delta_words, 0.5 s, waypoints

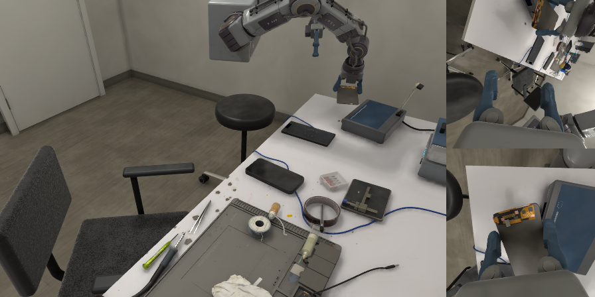R 454 518 1131, 8 96 27, 96 -1 -28, 70. L 365 429 1314, -10 71 -70, -24 -70 -67, 72. Base. Camera 629, 0 57 82, 100 1 0

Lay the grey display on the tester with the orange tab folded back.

R right 99 down 17 near 49 cw 24 close 5 L right 0 tipaway 0 B500500500
